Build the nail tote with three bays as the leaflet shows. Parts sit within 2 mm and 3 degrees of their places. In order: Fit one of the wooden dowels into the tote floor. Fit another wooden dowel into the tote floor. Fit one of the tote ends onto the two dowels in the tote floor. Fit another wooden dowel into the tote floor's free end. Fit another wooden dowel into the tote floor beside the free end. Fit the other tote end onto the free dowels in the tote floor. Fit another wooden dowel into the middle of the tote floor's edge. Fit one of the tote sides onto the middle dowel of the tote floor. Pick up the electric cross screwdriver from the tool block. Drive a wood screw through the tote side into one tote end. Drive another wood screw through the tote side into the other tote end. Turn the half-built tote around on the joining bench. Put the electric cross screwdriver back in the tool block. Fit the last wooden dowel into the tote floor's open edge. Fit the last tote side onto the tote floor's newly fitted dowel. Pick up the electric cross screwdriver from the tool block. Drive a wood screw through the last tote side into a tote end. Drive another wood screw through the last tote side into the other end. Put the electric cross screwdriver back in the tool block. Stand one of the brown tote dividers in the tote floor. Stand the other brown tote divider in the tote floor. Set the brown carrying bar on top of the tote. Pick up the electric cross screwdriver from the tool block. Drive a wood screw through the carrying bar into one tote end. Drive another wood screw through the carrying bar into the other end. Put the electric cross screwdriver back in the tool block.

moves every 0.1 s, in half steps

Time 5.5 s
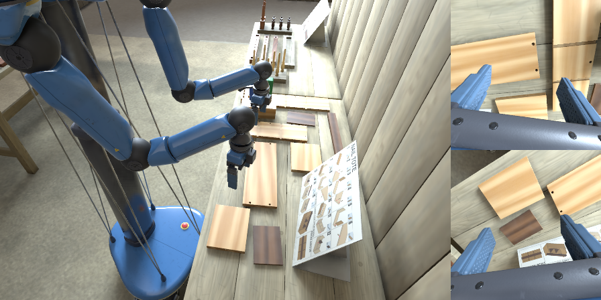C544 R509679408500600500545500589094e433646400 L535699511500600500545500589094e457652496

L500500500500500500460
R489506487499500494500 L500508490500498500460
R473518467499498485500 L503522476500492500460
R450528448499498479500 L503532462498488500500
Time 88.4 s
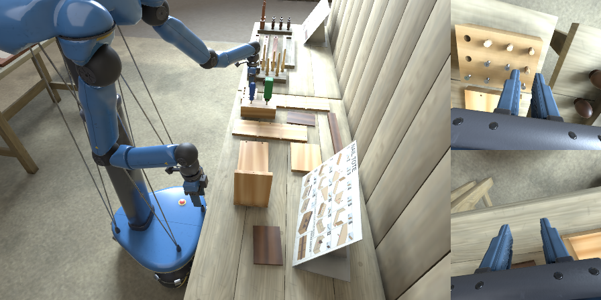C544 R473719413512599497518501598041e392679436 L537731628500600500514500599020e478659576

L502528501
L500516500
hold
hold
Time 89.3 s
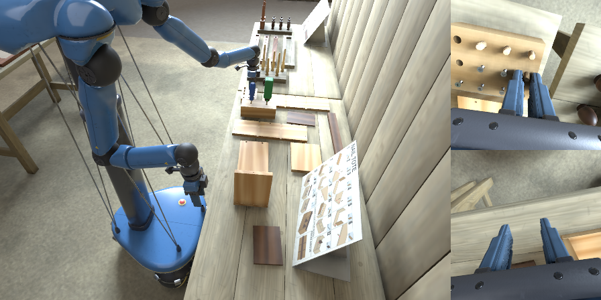C544 R473719413511599497518501598041e392679436 L537735628500600500513500599007e479658577

hold
hold
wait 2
L498488499
L498474499
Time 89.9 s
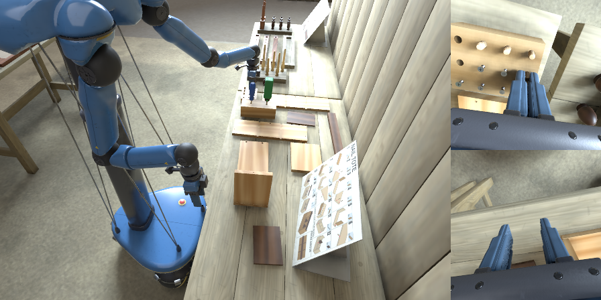C544 R473719413511599497518501598041e392679436 L537734628500600500513500599006e478658576

L500462500
L503450499
L513440498503500502500
L527436493508498502500
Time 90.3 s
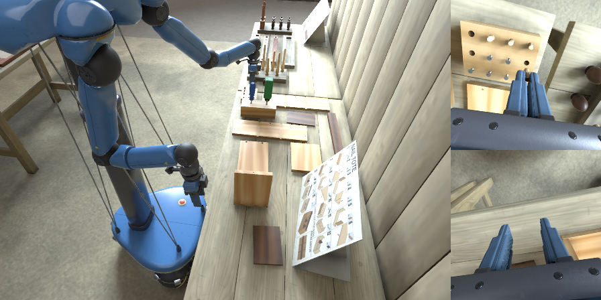C544 R473719413512599497518501598041e392679436 L538723628500600501513499599006e478659575

L549430475512494500500
L569428456512494495500
L578436436509494492500
L578450423505494491500
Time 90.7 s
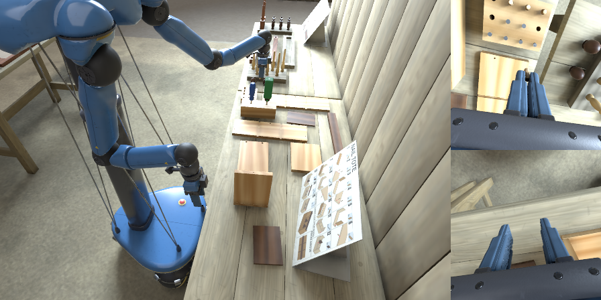C544 R473719413511599497518501598041e392679436 L552708619503600510508490599006e484658570

L573462413503496490500
L568470405501498489500
L561480397498500492500
L553488390497500494500
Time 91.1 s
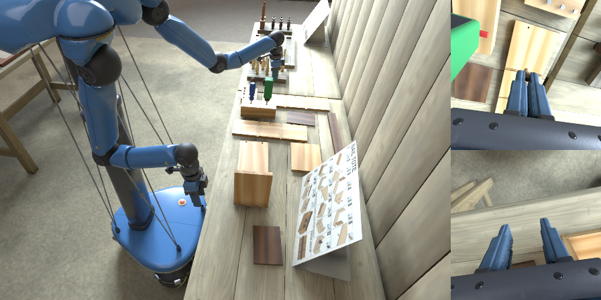C544 R473719413511599497518501598041e392679436 L567702598509599511505489599006e489657561

L542498386499502495500
L530508383
L512518382501504503500
L495530384501506505500
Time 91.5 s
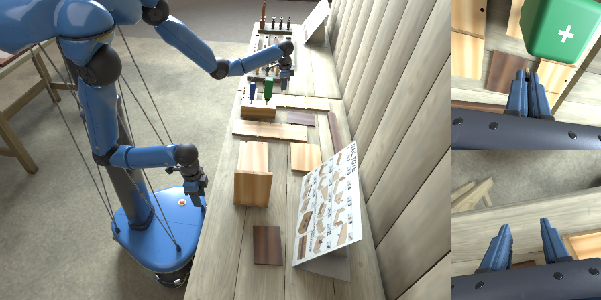C544 R473719413511599497518501598041e392679436 L574703572511599511507488599006e491659549

L480540390501506505500
L468546394502506508500
L458552400501506510500
L451554403498506508500
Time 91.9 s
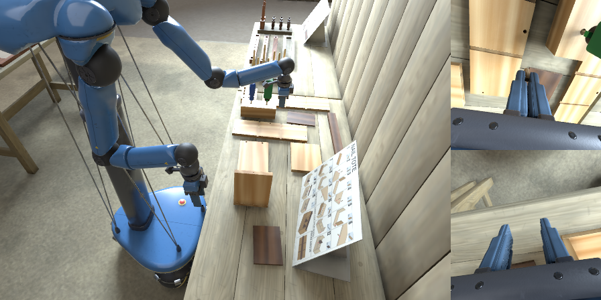C544 R473719413511599497518501598041e392679436 L567713549505599512512487598006e485665538

L446556405494506506500
L442556405493506505500
L440552408491504504500
L438548412488502505500
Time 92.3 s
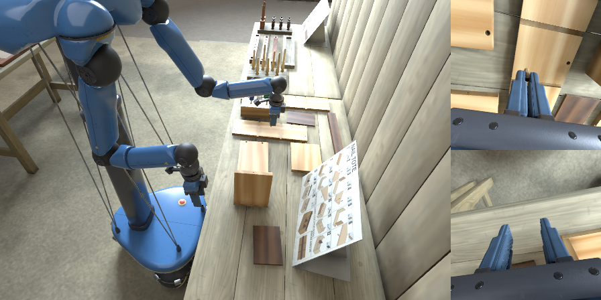C544 R473719413511599497518501598041e392679436 L555725528502600507517492598006e474671532

L446540425488502505500
L460528445489500503500
L480514470493500501500
L492504491
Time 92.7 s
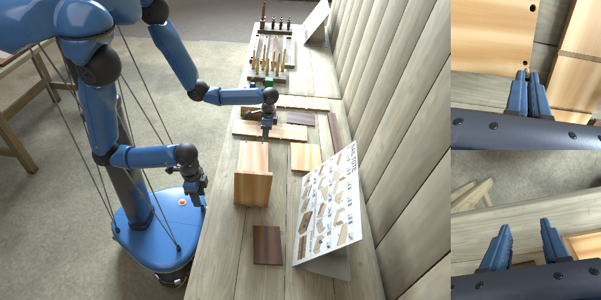C544 R473719413512599497518501598041e392679436 L546732515500600500517500599006e467675530

L500500500
hold
L500502500
L498516499
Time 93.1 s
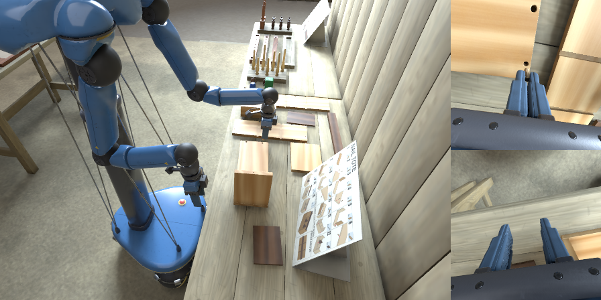C544 R473719413511599497518501598041e392679436 L546732515500600500517500598006e467675530

L496532500
L497530501
L500520500
L500510500
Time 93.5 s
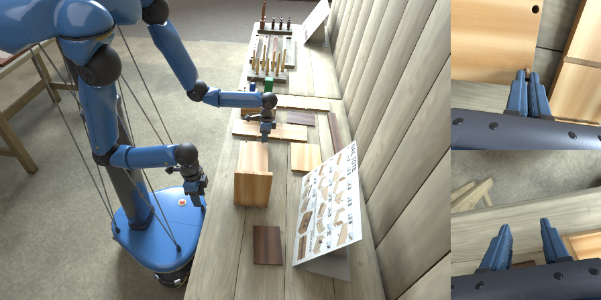C544 R473719413512599497518501598041e392679436 L545738515500600500517500598006e467675530

hold
hold
L500508500
L500514500
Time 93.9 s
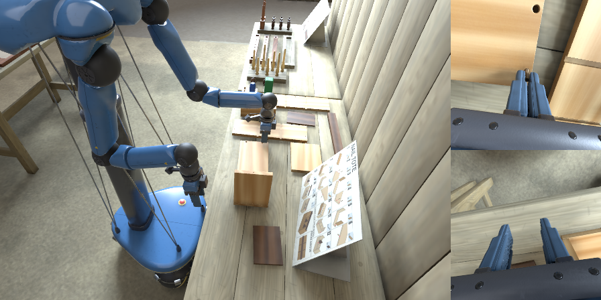C544 R473719413512599497518501598041e392679436 L545738515500600500517500598006e467675530

L500518500
L499522502
hold
hold
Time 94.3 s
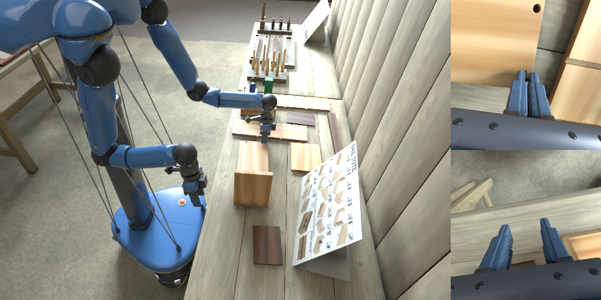C544 R473719413512599497518501598041e392679437 L545740515500600500517500598006e467674530

hold
L499508502499500502514
L499502502
L500500500500500500500
hold
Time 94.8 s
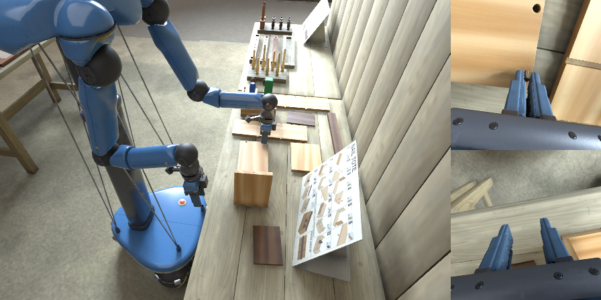C544 R473719413511599497518501598041e392679436 L545740515499600500517500598016e467675530

hold
hold
hold
hold
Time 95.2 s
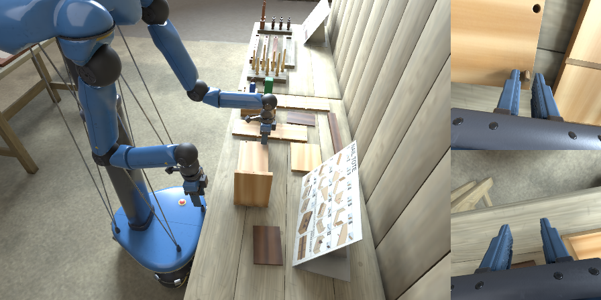C544 R473718413512599497518501598041e392679436 L545740515500600500517500598020e467675530

L500480500
L502462504
L517460519501500498500
L533464535501498494500
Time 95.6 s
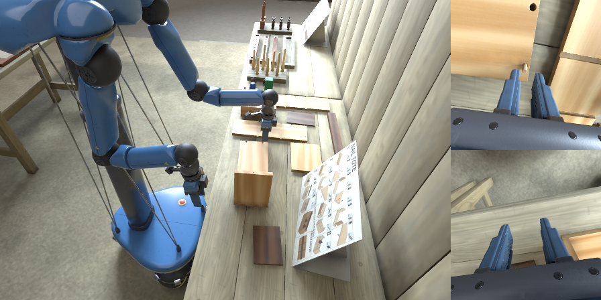C544 R473719413512599497518501598041e392679436 L547734517500600500517500598020e468674530

L551456556502496492500
L563448575503494490500
L566440586504494489500
L559438591504494489500
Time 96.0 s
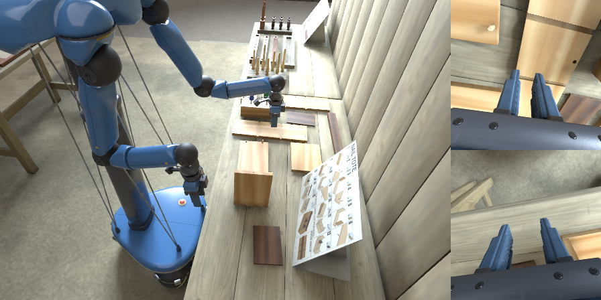C544 R473719413511599497518501598041e392679436 L560723532508600502514497599020e475671534

L552436594501494489500
L547436596501492489500
L540436599501492489500
L534438602499492490500
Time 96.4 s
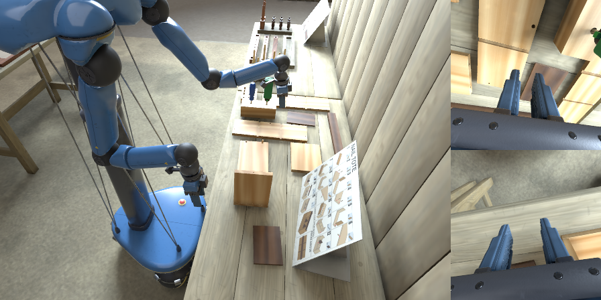C544 R473719413512599497518501598041e392679436 L570709553515599504508495600020e483666542

L523442605499492490500
L512450608498492492500
L496468613496494495500
L480486615497496498500
